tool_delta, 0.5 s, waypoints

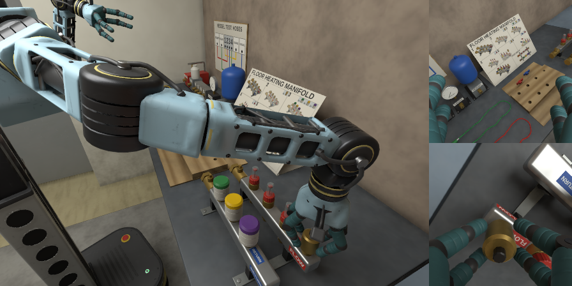R 177 400 264, 0 100 0, -88 0 48, 27, tips 19 -21 131, 19 21 131, -19 22 131, -19 -22 131. L -359 65 933, 89 44 -15, -28 24 -93, 112, tips 19 66 131, 19 -66 131, -19 -66 131, -19 66 131. Base. Camera 514, -2 54 84, 100 4 0

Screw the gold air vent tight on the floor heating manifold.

R500500500500500454501i500500500m500501500r500500500 L500500501 B500500500
